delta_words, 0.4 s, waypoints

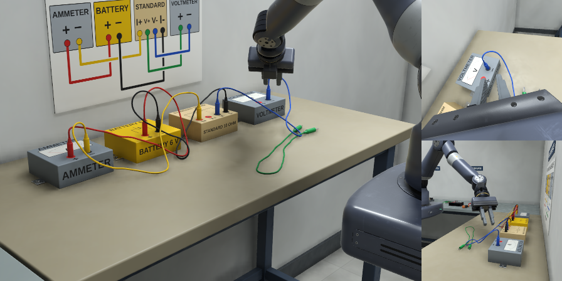R 163 348 1480, 12 69 71, 98 1 -18, 22. Camera 472, 0 33 94, 100 -1 0

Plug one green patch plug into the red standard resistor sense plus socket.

R right 5 up 20 near 25 tipnear 17 cw 19 tipleft 6
